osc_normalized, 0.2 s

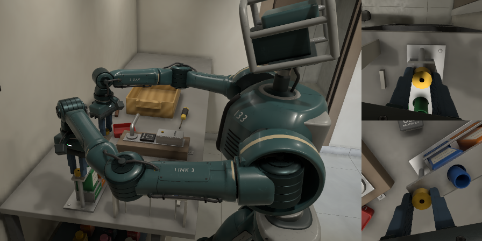R 571 -228 155, 0 0 -100, 33 94 1, 25. L 572 21 154, 0 0 -100, 98 -21 0, 25. Base. Camera 208 733 748, 8 -88 -47, -99 -12 6

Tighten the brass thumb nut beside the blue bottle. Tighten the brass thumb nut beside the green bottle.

[0.000, 0.000, 0.000, 0.011, 0.008, -0.660, 0.99, -0.002, 0.000, -0.001, -0.006, 0.005, -0.653, 1.00, 0.000, 0.000, 0.000]
